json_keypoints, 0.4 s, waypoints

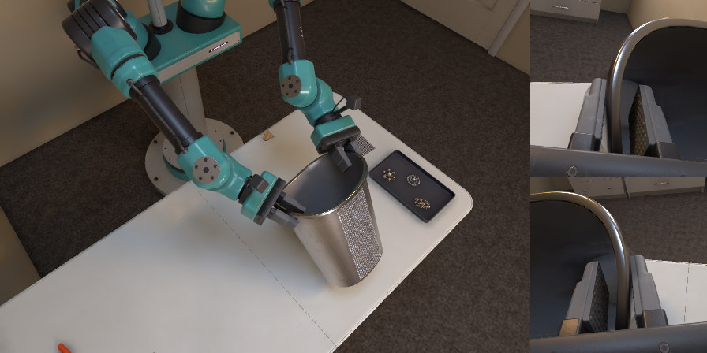R 923 -228 258, 90 37 -23, 36 -93 -8, 23. L 907 -40 263, 95 -24 -22, -23 -97 8, 23. Camera 1149 -512 963, -41 36 -84, 65 76 1
{"right": {"points": [814.9, -271.9, 285.0, 915.6, -208.0, 259.6, 930.9, -247.6, 256.2]}, "left": {"points": [793.6, -11.3, 288.4, 902.2, -61.2, 264.3, 912.1, -19.2, 260.9]}}

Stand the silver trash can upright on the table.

{"right": {"points": [814.2, -296.0, 326.8, 910.5, -231.4, 290.0, 925.2, -267.9, 285.8]}, "left": {"points": [784.7, -42.3, 320.4, 891.2, -89.3, 284.8, 899.4, -50.0, 280.4]}}
